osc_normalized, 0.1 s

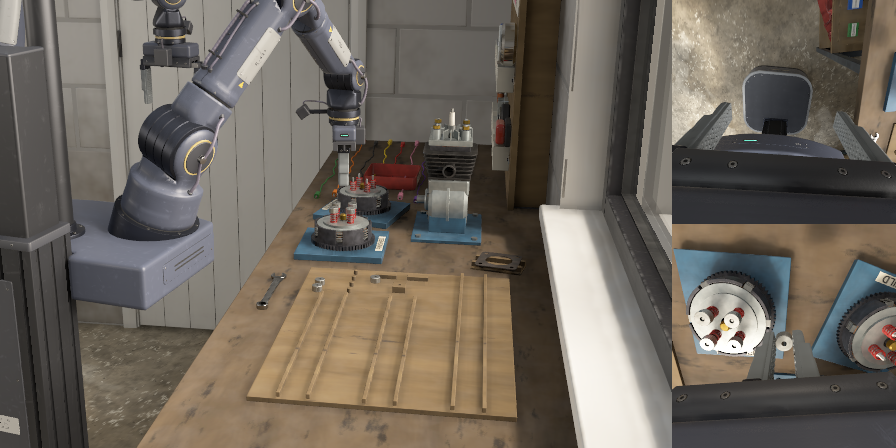R 450 -381 131, -1 0 -100, 94 35 0, 18. L 377 -20 291, 0 0 -100, 0 -100 0, 110. Base. Camera -1390 -1011 668, 90 31 -31, 33 -94 0

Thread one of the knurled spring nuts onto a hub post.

[0.121, 0.025, 0.003, 0.008, 0.004, 0.110, 0.84, 0.000, 0.000, 0.000, 0.000, 0.000, 0.000, -1.00, 0.000, 0.000, 0.000]
